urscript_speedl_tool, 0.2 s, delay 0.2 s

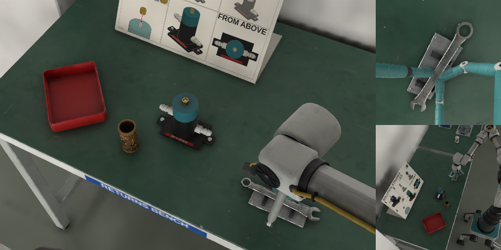R 195 856 379, 3 100 4, 48 -5 88, 6, tips 0 -15 166, 5 5 164, -4 5 164. Base. Camera 845, 0 83 56, 100 0 0

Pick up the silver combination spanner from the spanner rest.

speedl(in_tool([-0.001, 0.001, -0.009, 0.00, 0.00, 0.00]), a=5)
rq_move(242)
set_thumb([0.000, 0.000, 0.000])
set_index([0.000, 0.000, 0.000])
set_middle([0.000, 0.000, 0.000])
set_base([0.000, 0.000, 0.00])
